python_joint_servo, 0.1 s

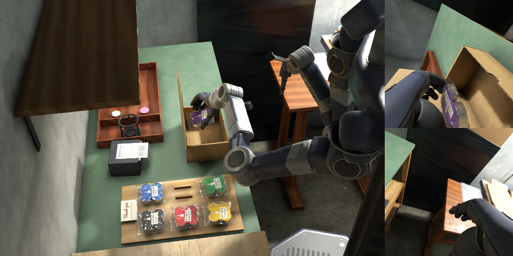R joints 42 -2 -13 139 -28 -106 45, 279 -400 163, 17 0 -99, 7 -100 1, 96, tips 15 -12 123, 21 106 124, 4 106 125, -13 107 122, -28 104 102. L joints -10 64 -73 64 32 -55 -3, 557 -183 126, 46 16 -87, -33 94 1, 85, tips 15 4 124, 21 -96 125, 4 -97 125, -12 -89 122, -28 -92 108. Torso joints 609. Base. Camera 253 1030 1250, 20 -70 -69, -97 -23 -4
right.servo_j([0.733, -0.036, -0.235, 2.429, -0.490, -1.842, 0.789])
right.gripper.move(0.096)
right.move_thumb(0.015, -0.012, 0.123)
right.move_index(0.021, 0.106, 0.124)
right.move_middle(0.004, 0.106, 0.125)
right.move_ring(-0.013, 0.107, 0.122)
right.move_little(-0.028, 0.104, 0.102)
left.servo_j([-0.176, 1.121, -1.277, 1.117, 0.566, -0.957, -0.053])
left.gripper.move(0.085)
left.move_thumb(0.015, 0.004, 0.124)
left.move_index(0.021, -0.096, 0.125)
left.move_middle(0.004, -0.097, 0.125)
left.move_ring(-0.012, -0.089, 0.122)
left.move_little(-0.028, -0.092, 0.108)
torso.move(0.609)
base.move(0.000, 0.000, 0.000)

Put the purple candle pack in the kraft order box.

left.servo_j([-0.175, 1.121, -1.277, 1.115, 0.563, -0.952, -0.052])
left.gripper.move(0.070)
left.move_thumb(0.015, -0.011, 0.125)
left.move_index(0.021, -0.088, 0.126)
left.move_middle(0.004, -0.092, 0.125)
left.move_ring(-0.012, -0.090, 0.122)
